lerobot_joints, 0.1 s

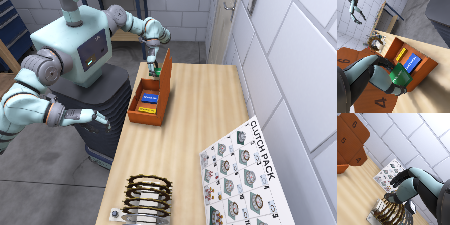R joints 6 72 38 125 114 -84 28, 422 -360 268, 33 16 -93, 83 42 37, 26, tips 13 20 104, 18 59 105, 4 59 105. L joints 46 45 -23 141 104 -112 35, 364 101 139, 22 6 -97, -24 97 1, 53, tips 13 -5 105, 18 -71 106, 4 -72 105. Torso joints 230. Base. Camera 751 -576 745, -27 58 -77, 91 41 -1
{"right_j1.pos": 6.2, "right_j2.pos": 72.2, "right_j3.pos": 37.8, "right_j4.pos": 124.7, "right_j5.pos": 114.2, "right_j6.pos": -83.8, "right_j7.pos": 28.1, "right_grip.pos": 32, "right_thumb_x.pos": 12.5, "right_thumb_y.pos": 20.1, "right_thumb_z.pos": 104.2, "right_index_x.pos": 17.7, "right_index_y.pos": 58.7, "right_index_z.pos": 105.4, "right_middle_x.pos": 3.7, "right_middle_y.pos": 58.9, "right_middle_z.pos": 105.4, "left_j1.pos": 46.2, "left_j2.pos": 44.9, "left_j3.pos": -22.5, "left_j4.pos": 141.0, "left_j5.pos": 103.9, "left_j6.pos": -111.9, "left_j7.pos": 35.0, "left_grip.pos": 66, "left_thumb_x.pos": 12.8, "left_thumb_y.pos": -5.4, "left_thumb_z.pos": 104.6, "left_index_x.pos": 17.6, "left_index_y.pos": -71.4, "left_index_z.pos": 105.7, "left_middle_x.pos": 3.6, "left_middle_y.pos": -71.6, "left_middle_z.pos": 105.1, "t1.pos": 229.6, "forward.pos": 0.0, "left.pos": 0.0, "turn_left.pos": 0.0}

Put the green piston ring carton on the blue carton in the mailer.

{"right_j1.pos": 6.2, "right_j2.pos": 72.0, "right_j3.pos": 37.8, "right_j4.pos": 124.7, "right_j5.pos": 114.1, "right_j6.pos": -83.8, "right_j7.pos": 28.0, "right_grip.pos": 32, "right_thumb_x.pos": 12.1, "right_thumb_y.pos": 20.4, "right_thumb_z.pos": 104.6, "right_index_x.pos": 17.7, "right_index_y.pos": 58.8, "right_index_z.pos": 105.3, "right_middle_x.pos": 3.2, "right_middle_y.pos": 58.6, "right_middle_z.pos": 105.4, "left_j1.pos": 52.6, "left_j2.pos": 36.6, "left_j3.pos": -31.7, "left_j4.pos": 137.3, "left_j5.pos": 97.1, "left_j6.pos": -113.4, "left_j7.pos": 41.1, "left_grip.pos": 48, "left_thumb_x.pos": 12.8, "left_thumb_y.pos": -14.6, "left_thumb_z.pos": 104.5, "left_index_x.pos": 17.5, "left_index_y.pos": -65.5, "left_index_z.pos": 105.6, "left_middle_x.pos": 3.6, "left_middle_y.pos": -67.7, "left_middle_z.pos": 105.3, "t1.pos": 230.0, "forward.pos": 0.0, "left.pos": -0.1, "turn_left.pos": 0.0}
